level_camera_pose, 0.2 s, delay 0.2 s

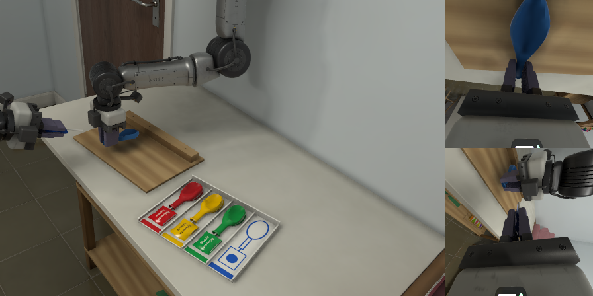R -339 543 820, 77 34 54, 28 -94 19, 6. L -241 622 911, -1 100 -1, 67 0 -74, 15. Base. Camera 1470, 6 56 83, 99 -11 0
R415636455577534554528406519006 L440656478499600499567500426015 B500500500

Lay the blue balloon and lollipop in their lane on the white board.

R416636455577534554528406519000 L441645474485598489562500421000
